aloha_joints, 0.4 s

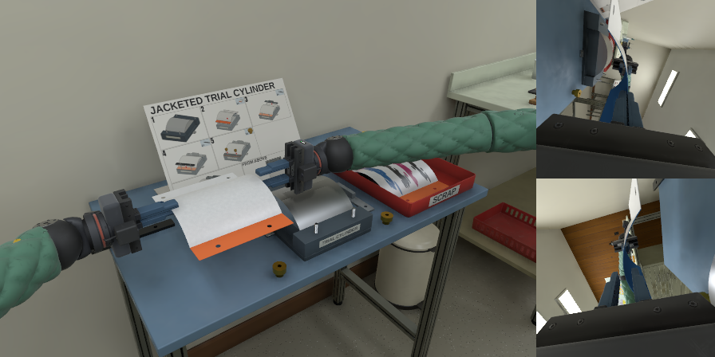R joints 96 55 -103 108 14 34 -15, 770 -89 170, 8 100 0, -1 0 -100, 22. L joints 103 52 -112 99 17 50 -17, 787 115 170, -8 -100 0, 1 0 100, 1. Torso joints 530. Base. Camera 150 355 597, 70 -52 -49, -60 -80 -2
[1.794, 0.900, -1.954, 1.736, 0.297, 0.880, -0.299, 0.01, 1.682, 0.957, -1.795, 1.876, 0.247, 0.595, -0.265, 0.20, 0.530, 0.000, 0.000, 0.000]

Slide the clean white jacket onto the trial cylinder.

[1.803, 0.880, -1.963, 1.740, 0.321, 0.862, -0.315, 0.00, 1.747, 1.064, -1.856, 1.863, 0.223, 0.719, -0.227, 0.23, 0.526, 0.000, 0.000, 0.000]
